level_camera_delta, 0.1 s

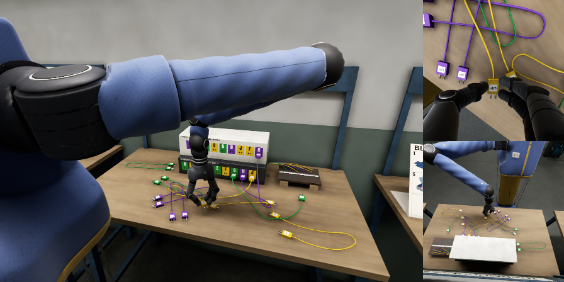R -46 605 816, 3 100 -2, 91 -2 42, 19, tips 0 -21 176, 15 19 178, -15 20 177. Base. Camera 667, -1 38 92, 100 2 0

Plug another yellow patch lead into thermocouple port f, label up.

R506479512500541500485t500525489i500481493m500482493 B500500500
